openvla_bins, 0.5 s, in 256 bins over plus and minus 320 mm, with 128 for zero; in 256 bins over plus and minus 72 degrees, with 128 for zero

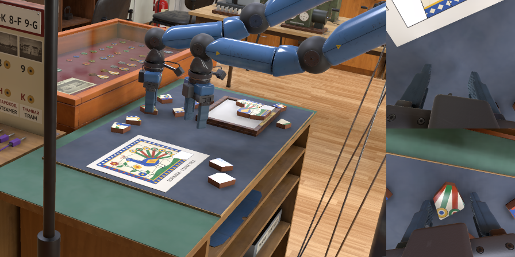R -141 -78 1919, -10 92 37, 7 -36 93, 61. L 6 -25 1710, -10 92 37, -52 -37 77, 61. Base. Camera 687, 10 -92 -37

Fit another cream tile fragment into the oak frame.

128 128 128 128 128 128 166 128 128 128 128 128 128 165 128 128 128
